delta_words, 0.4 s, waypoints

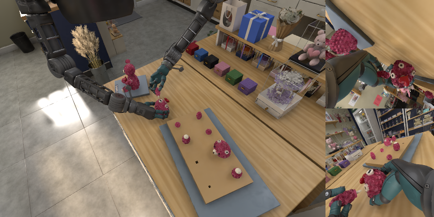R -73 692 561, 62 58 53, 66 -1 -76, 75, tips 16 2 124, 25 91 125, 7 93 125, -10 43 55. L -86 639 644, -8 0 -100, 83 -56 -7, 14, tips 18 -33 126, 24 -67 125, 4 -58 120, -10 -40 66. Base. Camera 729, -7 78 63, 100 9 0

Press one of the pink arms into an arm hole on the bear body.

R left 1 down 3 away 1 tipaway 0 close 15t501557485i497471497m500473495r500499501 L right 1 down 4 near 12 ccw 1 close 14t503463483i497519493m501511494r500500500 B499500500
